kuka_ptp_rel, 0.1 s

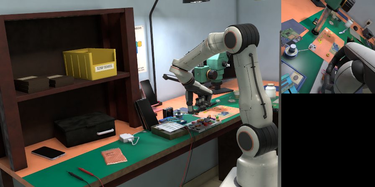R joints 31 6 110 -61 73 76, 440 -368 50, 0 1 -100, -30 -95 -1, 0, tips 24 52 155, 26 79 157, 9 63 90, -14 59 80, -31 59 73. Torso joints 269. Camera -201 1183 560, 52 -83 -22, -86 -51 -8

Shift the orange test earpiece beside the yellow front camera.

PTP_REL {A1 0.17, A2 -0.07, A3 0.08, A4 0.03, A5 -0.13, A6 -0.09}
GRIP(0.5)
